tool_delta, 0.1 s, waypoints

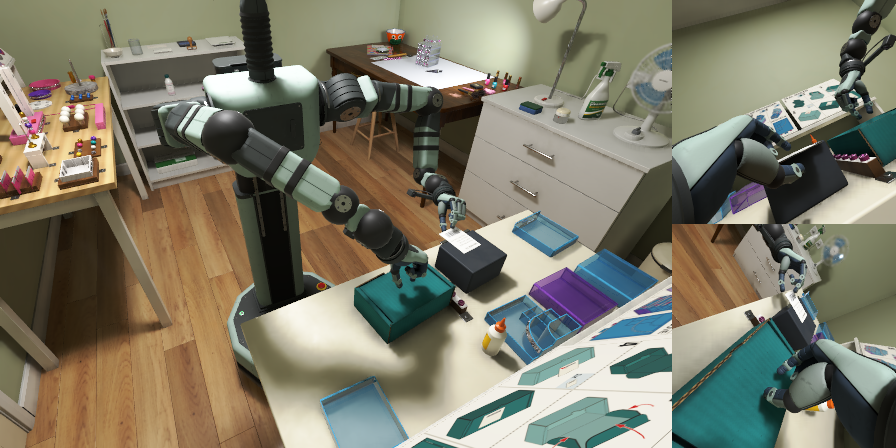R 153 580 515, 6 99 -12, 86 1 51, 12, tips 12 22 104, 13 57 106, 5 36 62, -8 34 55. L 296 595 713, -18 45 -87, -29 83 49, 13, tips 13 -21 105, 13 -58 105, 6 -36 62, -8 -33 56. Base. Camera 670, 0 63 77, 100 0 0

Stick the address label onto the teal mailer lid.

R474440483500500501501t500500500i500499500m500500500r500500500 L497492512499500501499t500499500i500500500m500500500r500500500 B500500501
